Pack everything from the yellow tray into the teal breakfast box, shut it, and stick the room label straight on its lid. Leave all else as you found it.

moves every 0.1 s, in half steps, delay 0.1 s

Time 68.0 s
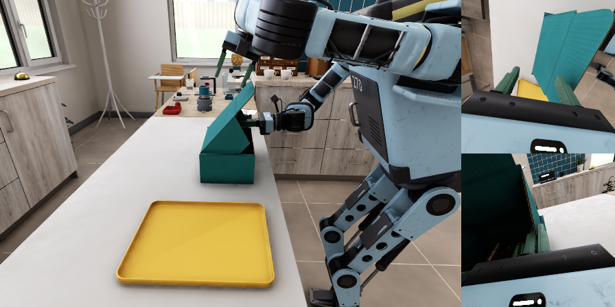C524 R507577484400507503504501600002e595572553 L499534454465594501593535497072e522496377

L517510508500500502500
L532520516
L534528512499500494500
L529534504500500486500
L524544501499500480500
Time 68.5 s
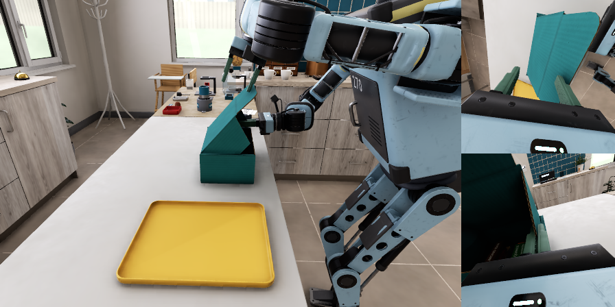C524 R507577484400507503503501600003e595572553 L506539456468595501595532497072e522499379

L522554499499500478500
L512562500499500476500
L502568500499500476500
L492562501499500478500
L484552500499500478500
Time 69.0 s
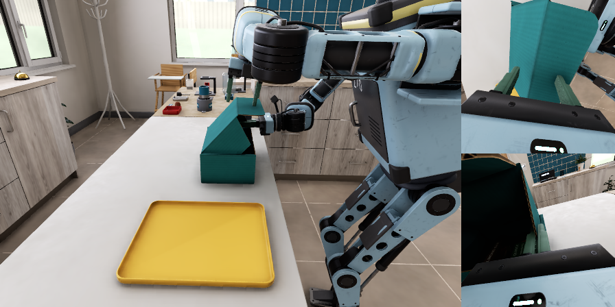C524 R507577484400508503503501600002e595572553 L509554456490600500599510497073e521509380

L478544501501500478497
L474536501502500484500
L478524501500500502490e500504500
L484514500501498520481e499492492
L488510500502498528500
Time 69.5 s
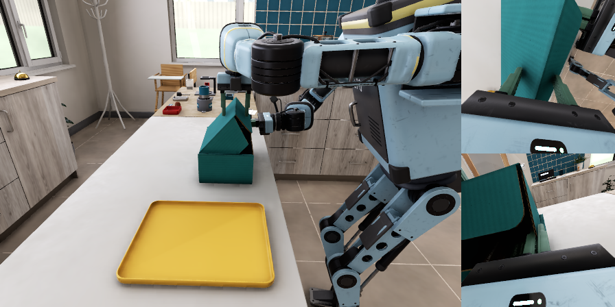C524 R507577485400508504504501600002e595572553 L504561456496600501600504497054e521512381

L490510499502500528490
L488508500500500528500
L490508499499500524490
L488506500501500520490
R502500500500498498512 L492506501502500516500
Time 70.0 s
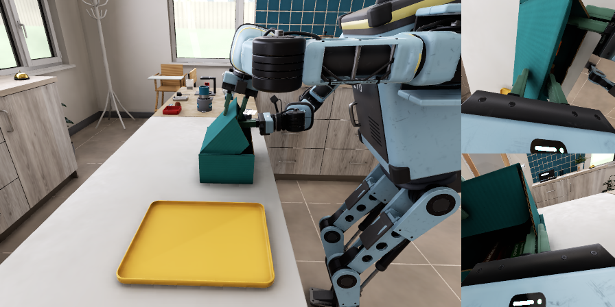C524 R507577485400508504504501600002e595572553 L502562456473596501596527497036e521511379

L494506501501500510500
L496504501501500504500
R498502500498500500500
R500500500
R518498502 L496504501500500500503
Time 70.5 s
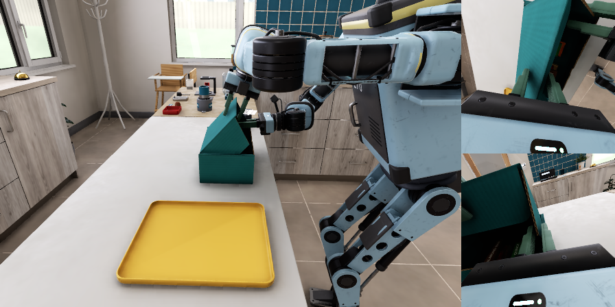C524 R508577484400509503503502600014e595572553 L502562456469595502595531497036e521511378

R542498500
R564498499502500500500e532504512
R577496502504500499500e536502515 L498502498500500502497
R565502516516502498500e535496520 L500506500501500508500
R548510530528504498500e529488524 L504512499500500512500
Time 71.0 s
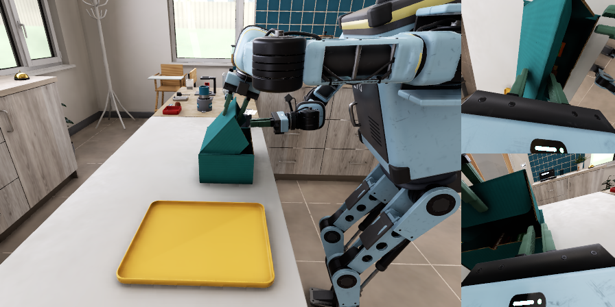C524 R524577486401510504503497600014e604573557 L502562456467594502594533497038e521511378

R535514538534504497500e522484527 L510520499500500518500
R529516538536504495500 L514526498499498524500
R527518539538504495500 L514528498499498526500
R526516543538504497514 L512528498499500526500
R522514547536504495500 L512530498501500526500
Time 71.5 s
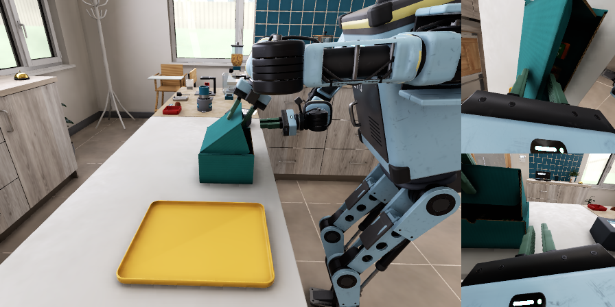C524 R532581496401511510506463593015e610568564 L505568456447585502585553498038e522514380

R519512554536504495500 L510530499501500526500
R514512561536504495500e515462538 L508530499499500526500
R511512565536504495500e513458541 L508528499499500524490
R507510568536504495500e515458538 L504518499500500516500
R507510570538504495500 L502510500501500504504
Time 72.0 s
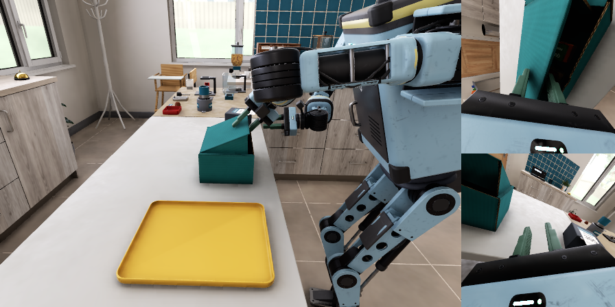C524 R536584513402511517506434575028e615558574 L508574456430571502571570498031e522519383

R509506567538504497500
R511508567536502497500
R509510567536502495500 L498500498500500500497
R509510567536504495500
R509510567536504495500 L500500498500500500490
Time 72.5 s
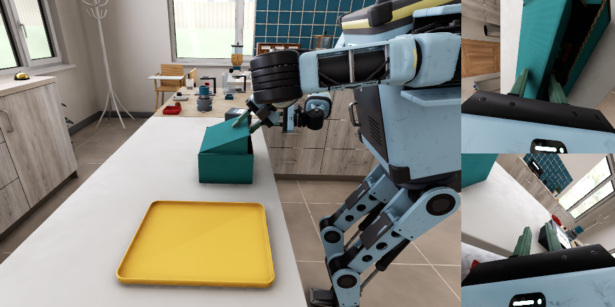C524 R539586531403507523505412548028e621547582 L508574456430571503571570498038e522519383

R509508567536504495500
R509508569538504495500e510464517 L500502500500500500507
R511508567538504495500e508466515
R509508567536504497500
R508508563532504498500 L498500500500500500497
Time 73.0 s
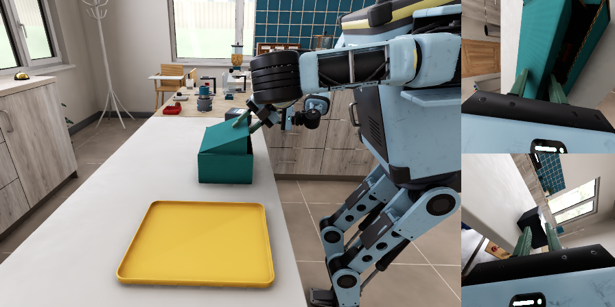C524 R542588550404502527502401515028e624538587 L508574456430571503571570498039e522519383

R507506552526504497500
R504504534518502498500
R502502516510500499500 L500502500
hold
hold
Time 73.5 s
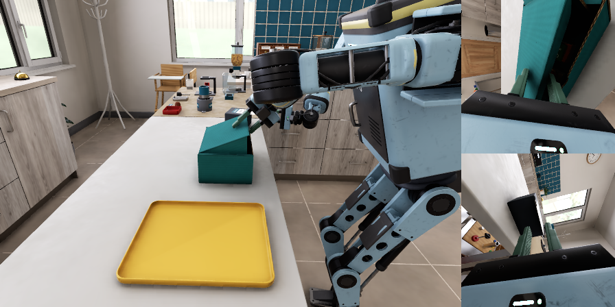C524 R543589558404500529500400500028e626535588 L508574456430571503571570498038e522519383

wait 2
R483498508500502500492 L504502499500500488508
R466496515 L508504497499500476516
R456496518500500500500 L512504496498500468500e500490484
R456496518 L514504496499500466528e500490484
R459496513 L514500498499500464500
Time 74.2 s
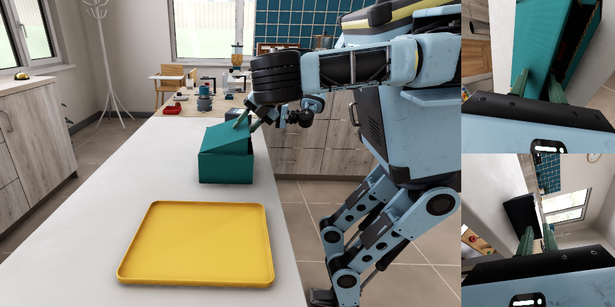C524 R536589561404500530500400500020e624535588 L510575456443582502582557497039e522518380

R467500508500500500480 L518502500499500462540
R481500507 L518500500499500464536
R494500503 L520506499500500470527
L518518500500500482500
L514528502
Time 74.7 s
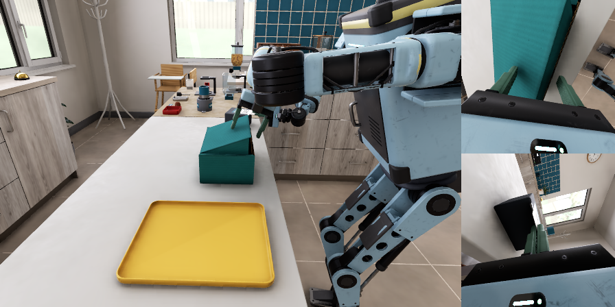C524 R530588563404499529501400500000e622536588 L515576455471596502596529497086e522519378

L510534501500500498500
L508534501
L504528501
R500500500 L502520500
R504486499 L500514500
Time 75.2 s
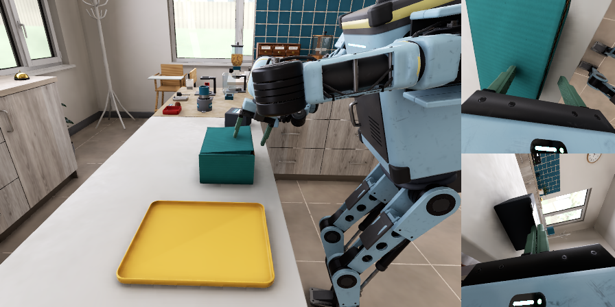C524 R530588563404499529501400500000e622536588 L517583455472596501596528497086e523523378

R510468497
R516460496 L500486500
R514460496 L498464500500500500460
R508474497 L484438502499500496460
L466426503499500494460e494452497
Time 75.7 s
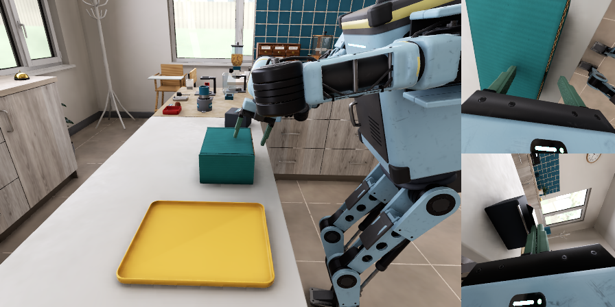C524 R533579562404500530500400500000e625530590 L516579455473596501596528497071e522520378

L440434502501500490460
L420450503500500486462
L412462504500500482500
L416462505500500484500
L436470504499500490500
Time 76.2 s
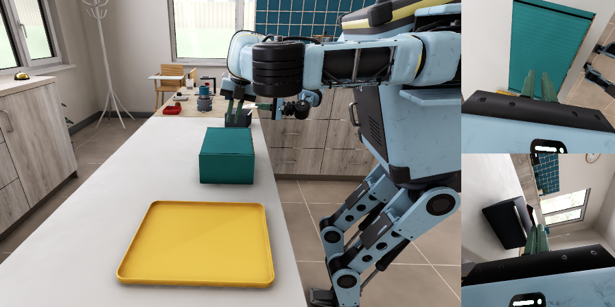C524 R533579562404500530500400500000e625530590 L497564456485599501599515497012e521512381

L456480502499500494500
L478492501
hold
L500500500500500500500
hold
